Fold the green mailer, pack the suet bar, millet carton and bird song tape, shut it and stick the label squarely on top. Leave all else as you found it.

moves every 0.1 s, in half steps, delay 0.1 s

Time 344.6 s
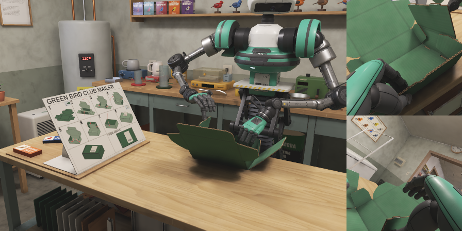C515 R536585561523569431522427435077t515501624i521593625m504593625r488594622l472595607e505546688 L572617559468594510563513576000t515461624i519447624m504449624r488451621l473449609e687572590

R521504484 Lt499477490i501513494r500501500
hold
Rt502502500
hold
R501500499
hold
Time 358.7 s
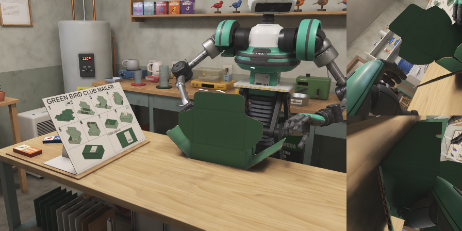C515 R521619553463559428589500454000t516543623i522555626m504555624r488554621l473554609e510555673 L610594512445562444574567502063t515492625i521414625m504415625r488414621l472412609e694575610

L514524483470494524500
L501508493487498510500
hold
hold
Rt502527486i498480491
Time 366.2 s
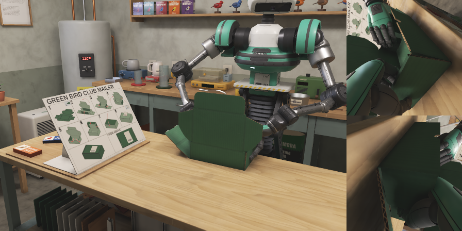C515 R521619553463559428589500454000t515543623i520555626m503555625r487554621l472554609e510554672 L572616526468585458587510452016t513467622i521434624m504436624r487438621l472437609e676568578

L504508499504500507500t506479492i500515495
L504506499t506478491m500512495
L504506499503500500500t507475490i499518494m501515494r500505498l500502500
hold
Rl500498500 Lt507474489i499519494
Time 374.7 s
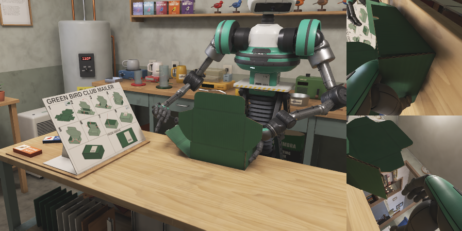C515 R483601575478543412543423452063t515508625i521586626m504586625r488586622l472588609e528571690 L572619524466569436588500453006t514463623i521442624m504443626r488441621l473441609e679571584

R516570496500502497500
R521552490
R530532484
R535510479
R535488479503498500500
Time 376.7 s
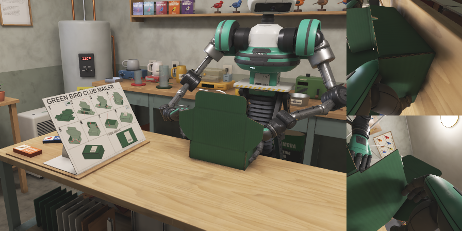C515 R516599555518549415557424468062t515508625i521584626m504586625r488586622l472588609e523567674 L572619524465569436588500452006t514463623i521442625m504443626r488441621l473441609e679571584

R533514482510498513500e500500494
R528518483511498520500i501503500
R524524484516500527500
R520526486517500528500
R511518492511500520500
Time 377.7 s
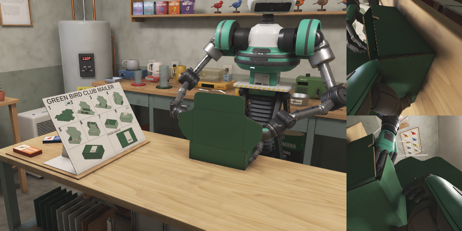C515 R524606551506563423572444460063t515508625i521587625m504585625r488584622l472585609e520565673 L572619524466569436588500453006t514463623i521442624m504443626r488441621l473441609e679571584

R503510497511500517500t503538491i500479498m501490498
R506514497513500521500t504540488i500479497m500490498
R510514496511498523500t506539486i500478495m500487498r500499500l500499500
R513514496513498521500t507530489i500481495m500487498r500493500l500493500 Li500502499
R514514494514496520500t507520494i500485497m500492500r500488500l500488500
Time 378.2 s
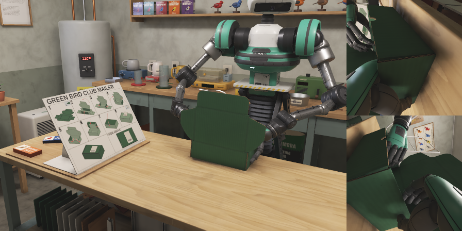C515 R522609551495570429580460455021t511533621i521569624m504569623r488580622l472582609e514560673 L573619523466569436588499453007t513466624i521443624m504446625r488441621l473441609e680571584

R516514496514496517500t506511497i500493499m500499501r500489500l500489500 Lm500502499
R514514497514496517500t505506499i500499500m500504502
R513514499516496516500t504502500i500502500m500505501
R508520500516498516500t504499501i500503501m500504501
R506522500514498511500t504498501i500503501m500503501 Lt501488497
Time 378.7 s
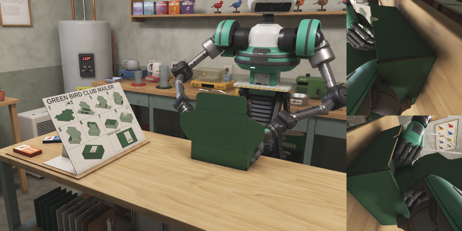C515 R523611552484577438586480452025t513529623i521568624m504568624r488568622l472570609e509552669 L573619523466569436588499453007t513467624i521445623m504446625r488441621l473441609e680571584

R501518501514498509500t503498501
Rt501498500i500501500m500502500
Rt500498500
Rt499498500m500501500 L497504503t502488496
R499504499501500501500i501500500
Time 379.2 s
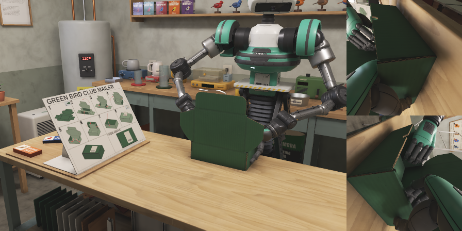C515 R524614552480580444587488452033t515524624i520573625m504571625r488568622l472570609e508550667 L573619523466569436588500453006t513465624i521444623m504445625r488441621l473441609e679571584

Rt500499500
Lt502489497
Rt501502500i500497500
R499506501507500504500t502516496i500491498m500496499
R497512503513500507500t503530490i499483496m500492498
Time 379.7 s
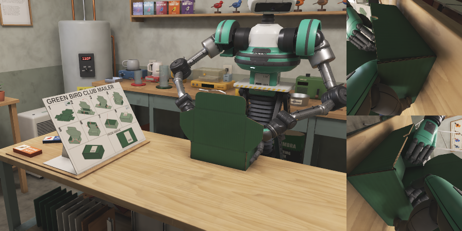C515 R523615552480581444587489452034t515524624i521573625m504571625r488568622l472570609e508550666 L573619523466569436588500453006t513465624i521444624m504444625r488441621l473441609e679571584

R497514503516498507500t504532487i499481495m500491497
R503514503516498504500t505530487i499482495
R504512501511498503500t506528488i500484495m500496499
R503514503508498503500t507531486i500480493m500492498r500498500l501498500
R501514504t507531486i500478493m500491498r500495500l501495500 Lt502488496
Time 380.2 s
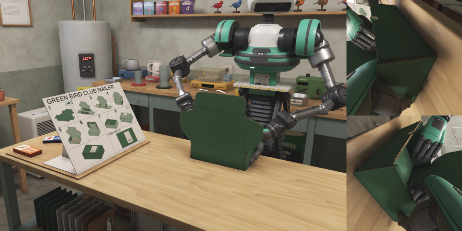C515 R522616553476585453587498451016t513534621i520566624m504564623r488568622l472570609e507547663 L573619523466568436588500453006t513465624i521444624m504444625r488441621l473441609e679571584

R501516504504500499500t507532485m501490498r500494500l500494500
R499514504501500496500l500496500
R497514506500500494500
R497514506499500493500
R497512506497500492500i500477492m500489496
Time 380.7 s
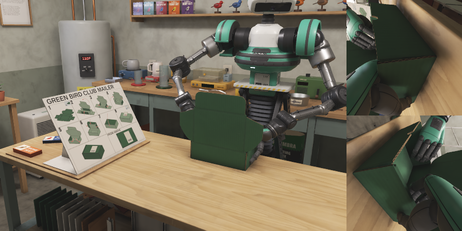C515 R522616553478585452587495451015t513535622i520566625m504564624r488562622l472563609e507548664 L573619523466568436588500453006t513465624i521444624m504444625r488441621l473441609e679571584

R499512504497500492500t508531485r500494498
R497510503499500490500
R497510503499500490500
R497508503497500492500m501489495r501497499
R497508503
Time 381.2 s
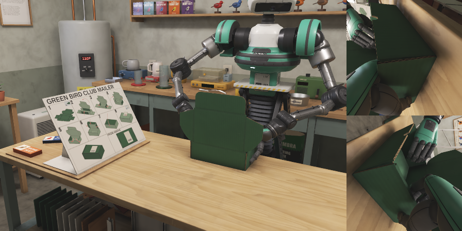C515 R521616554485585449587487452014t512536622i519565625m504564624r487562622l473563609e508550666 L573619523466568436588500453006t513465624i521444624m504444625r488441621l473441609e679571584

Rr501495498
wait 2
Rt510530486r500493498
R499506501
hold
Rr500496498
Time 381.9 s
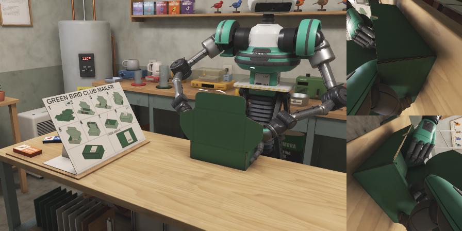C515 R521616554485585449587486452013t513536622i519565625m504564624r487562622l473563609e508551666 L573619523466568436588500453006t513465624i521444624m504444625r488441621l473441609e679571584

Lt503489497m500504498
R500506503
Rt510528486i501482492m500490495r501494498
Rt510530485i501480492m500487495r501494498l500498500 Lt503488496
Rt509528486i500484494r501494498l500496500
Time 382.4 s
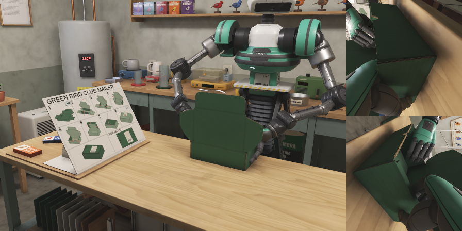C515 R521616554485585449587486452004t514540621i521558623m504559622r487560621l473564609e508550666 L573619523466568436588499453006t513465624i521444624m504444625r488441621l473441609e680571584

Ri499485494
R503506500500500500500t508526488i499487495m501491496l500498500
R503506500496500504500t508519492i499492497m501493497r500496499l500498499
R503508500490502513500t507514495i499495498m500495498r500497499 L499506501
R501510499487502516500t506510497i499496499
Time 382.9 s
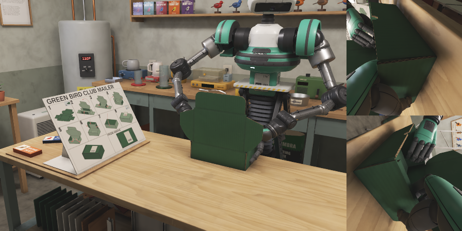C515 R521616554481582446587489452004t515539622i521557624m504558623r487559621l472561609e508550667 L573619523466568436588500453006t513465624i521444624m504444625r488441621l473441609e680571584

R500512497486502517500t506508498i500498499m500496498l501500500
R500512497486502517500t504506499i500499500m500497499r500498499 L497508503
R499510496487502516500t502506499r500499500
R497512497489502514500
R497512497490502513500t500506499
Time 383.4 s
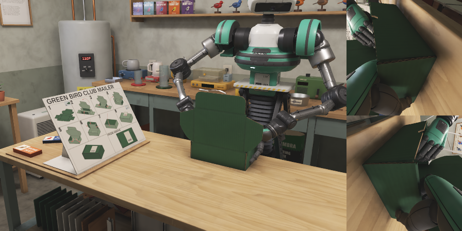C515 R520618553469572438588496452006t518537623i521558624m504558623r487559621l473561609e508551670 L573619523466568436588500453006t513465624i521444624m504444625r488441621l473441609e679571584

R497512497493502510500
R497514497496502507500t499505499m500497500 L499510501
R497516497l499501500
R499518499
R499518499t500506498i500497500m501496499
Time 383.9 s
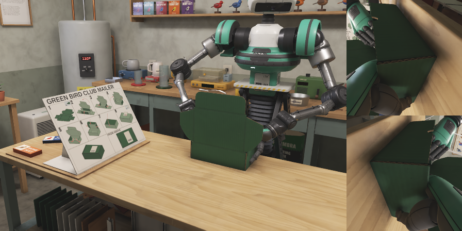C515 R520619553465568436587499451006t516537624i521558624m504558624r487559621l472562609e508551670 L573620523466568436588500453006t513465624i521444624m504444625r488441621l473441609e679571584

hold
L497510503
R496516499
hold
hold
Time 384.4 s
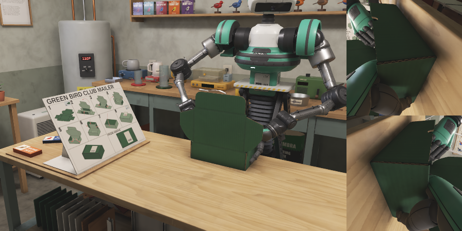C515 R520619553465569436587499451006t515537623i521558625m504558624r487559621l472562609e508551669 L573620523466568436588500453006t513465624i521444624m504444625r488441621l473441609e679571584

R496520499t501508497i500496498m500498500 L497516503
R497526500 L497522503
R497530500 L499528501
R496532499 L499532501t503489497
L499532501
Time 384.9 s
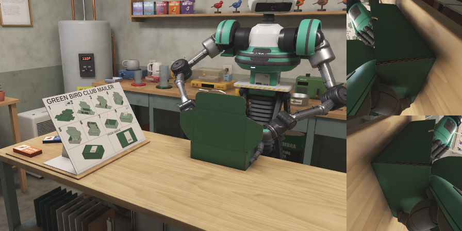C515 R520620553465569437587498451005t514537623i521557624m504558625r487559621l472562609e509552669 L573620523466569436588500453006t512465624i521444624m504444625r488441621l473441609e679571583

R497530500
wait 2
R497530500 L499532501
L497534500
hold
Lm500503499
hold
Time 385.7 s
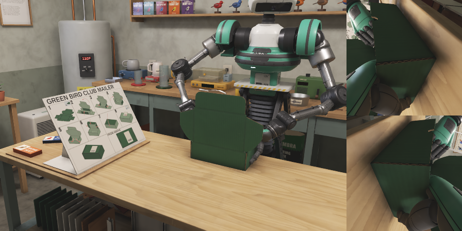C515 R520620553465570437587499450005t514537623i521558624m504558625r487559621l472562609e509552668 L573620524467570437589500454006t512465624i521444624m504444625r488441621l473441609e678571583

hold
R497524500 L499526501
R497518500 L499520501
R496510499 L497512500
R497506500 L497506500
R497504500
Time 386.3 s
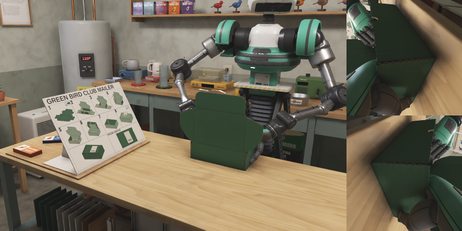C515 R520619553465570437587499451006t515537623i521558624m504558625r487559621l472562609e508551669 L573620524467570437588499453006t512465624i521444624m504444625r488441621l473441609e679571583

hold
L499508501
L499508501
Rt501511497i499494499m500497499 Lt503486495i500502499m500505498
Rt502520492i499490496m500494497r501498500l500499500 Lt504477491i500507498m501507497r500501500l500501500
Rt503526488i499486494m500492496r501497499 Lt505471487i499510496m501509496r500502500
hold
Rr500497499l500499500 Lt504471487i499510496m500510496l500501500
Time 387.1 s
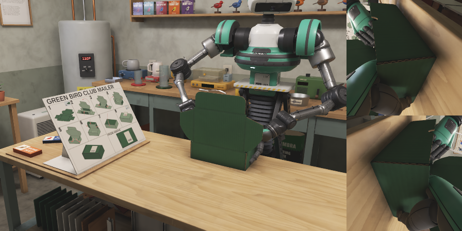C515 R520619553465569437587499451004t515539623i521557624m504558625r488558621l472561609e508551669 L573620523467569436588499453004t513464624i520445623m504444625r488442621l473442609e679571584

Li500510496r500502500
R499506499
Lm501510495l500501500
R499512499 L499514501
R499518499 L499520501
R499522499 L499526501r500502499l500501500
R499528499 L497530500t506471487m501509496
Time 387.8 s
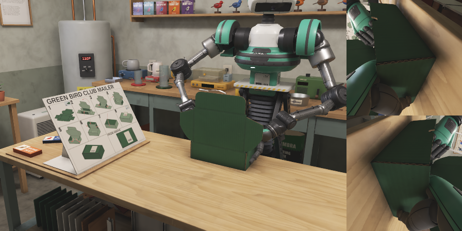C515 R520619553465569437587499450004t515539623i521557624m504558625r488558621l472561609e509552669 L573620524466569436589500453004t512464624i521446623m504445625r488443621l473443609e679571583

hold
L499530501
R499528499
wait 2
R499532499 L499534501
R499534499 L499536501
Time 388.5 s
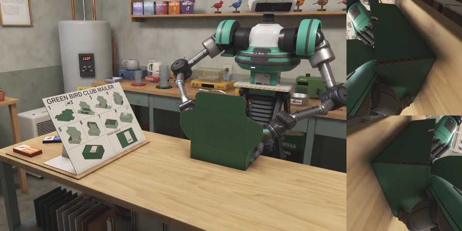C515 R520620553465570437587499450004t514539623i521557624m504558624r488558621l472561609e509552668 L573620524467569436589500454004t512464624i521446623m505445625r488444621l473444609e678571583

hold
hold
R499526499496496504500 L499528501
R499520499 L499520501
R499512499 L497512500
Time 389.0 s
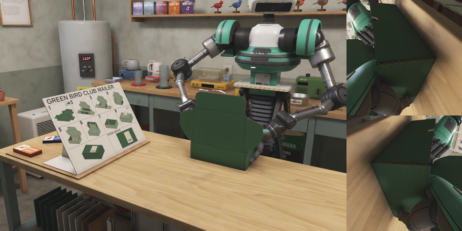C515 R520620553465570437587499451004t514539623i521557624m504558624r488558621l472561609e508551668 L573620524467569436589500454004t512464624i521446623m505445626r488444621l473444609e679571583

R499506499 L499506501
R499504499 L499506501
hold
L499506501
hold
R500504500 L500504500
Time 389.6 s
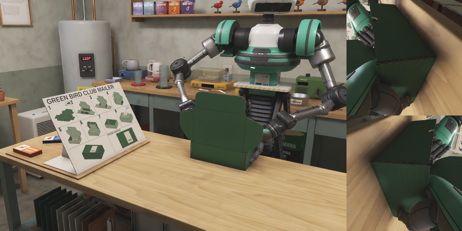C515 R520619553465569437587500451004t515539623i521557624m504558624r488558621l472561609e508551669 L573620523467569436588499453004t513464624i521445624m505445626r488444621l473444609e679571583

R504496496 L503496497
R511486492 L511488492
R528484480 L525486480
R544486470t503523490i499488496m501493498l500499500 L540490469497502503500t504474489i500509496l500501500
R552492465497502500500t503526488i499486495m501492497 L548494463t504471487i499511495m500510495
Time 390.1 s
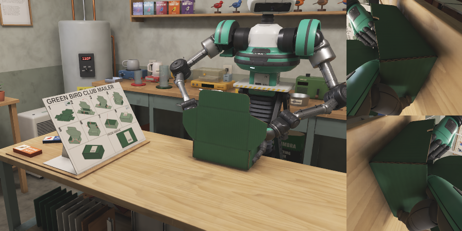C515 R525617549465568436587500451004t515539623i521557624m504558625r488558621l472560609e509552667 L578618520466568435588499452004t513464624i521445624m505445626r488444621l473444609e684569582

R555496465e525526472 L550498462500502503500i499511495
R554496463 L548500460501502501500l500502499
R552496462l500499500 L550500459500502500500
R555498462500502500500 L550498459500502500500
R554498466 L548500463
